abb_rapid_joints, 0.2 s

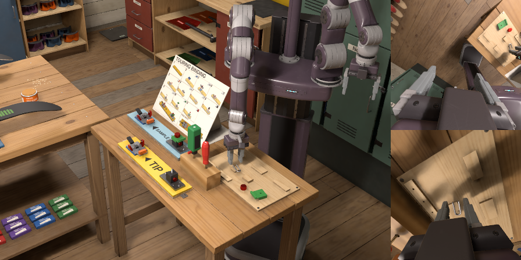R joints -19 33 72 76 16 0 140, 310 -103 39, 0 0 -100, -68 73 0, 36. L joints 37 -4 -3 135 0 52 -37, 248 335 428, 0 0 -100, 0 -100 0, 94. Torso joints 899. Base. Camera 2002 431 1346, -77 -33 -55, -39 92 0
T_ROB_R: MoveAbsJ [-18.9,32.5,71.8,75.9,15.8,0.0,140.0], vmax, fine, tool0;
T_ROB_R: g_MoveTo 35.7;
T_ROB_L: MoveAbsJ [37.4,-4.3,-2.8,135.3,-0.4,51.9,-37.2], vmax, fine, tool0;
T_ROB_L: g_MoveTo 94.0;
Set_torso [899.0];
Set_base [0.0,0.0,0.0];

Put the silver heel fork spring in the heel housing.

T_ROB_R: MoveAbsJ [-18.6,34.9,74.1,71.2,15.9,-0.1,139.7], vmax, fine, tool0;
Set_base [0.1,0.0,0.0];
